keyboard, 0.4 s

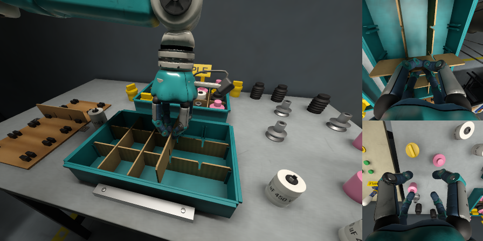R 425 85 127, 0 100 -1, -55 0 84, 56, tips 0 -34 123, 34 0 123, 0 35 123, -34 0 124. L -17 190 211, -7 98 -19, 53 -13 -84, 1, tips 0 6 122, 7 0 122, 0 -8 122, -8 0 122. Base. Head 14 37. Camera 283, 0 60 80, 100 0 0

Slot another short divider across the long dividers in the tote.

L> f30 x1
